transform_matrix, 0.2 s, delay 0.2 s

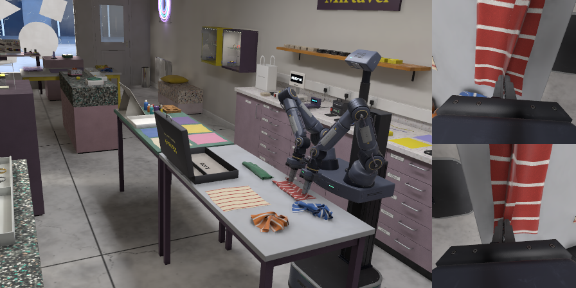R 355 -83 876, 26 1 -97, 97 0 26, 2. L 389 92 877, 26 -1 -97, -97 0 -26, 2. Base. Camera 1736 1720 1774, -42 -86 -30, -90 43 4
right matrix: -0.004 0.967 0.256 0.355 1.000 0.002 0.010 -0.083 0.009 0.256 -0.967 0.876; gripper: 0.002
left matrix: -0.001 -0.967 0.255 0.389 -1.000 -0.001 -0.008 0.092 0.008 -0.255 -0.967 0.877; gripper: 0.002
base: 0.000 0.000 0.000

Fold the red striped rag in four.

right matrix: -0.001 0.967 0.256 0.355 1.000 0.001 0.001 -0.083 0.001 0.256 -0.967 0.874; gripper: 0.003
left matrix: -0.001 -0.966 0.258 0.387 -1.000 0.001 -0.001 0.093 0.001 -0.258 -0.966 0.876; gripper: 0.003
